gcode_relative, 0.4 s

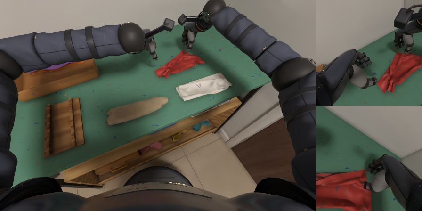R 725 -139 844, 0 3 -100, 97 24 1, 32, tips 15 23 124, 21 70 126, 4 71 125, -13 71 121, -27 73 110. L 605 17 897, 25 -32 -91, -96 -20 -20, 42, tips 15 -18 125, 21 -76 125, 4 -75 125, -12 -76 122, -27 -78 109. Base. Head 0 58. Camera 119 0 1260, 53 0 -85, 0 -100 0

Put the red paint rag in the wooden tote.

T1 G91 G1 X6.8 Y7.4 Z-5.5 A-0.5 B0.4 C-3.2 S32.1
T2 G91 G1 X0.7 Y6.1 Z3.9 A-2.3 B-0.9 C-0.8 S42.8
